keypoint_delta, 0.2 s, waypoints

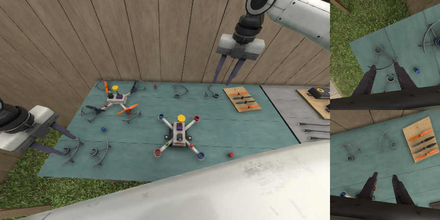R 250 314 395, 0 100 0, 91 0 -41, 44. L -396 431 150, 0 100 0, 28 0 96, 55. Base. Camera 514, 0 80 60, 100 0 0

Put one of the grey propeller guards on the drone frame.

R500501500500500501499500500 L450528496487500503513500497 B500500500
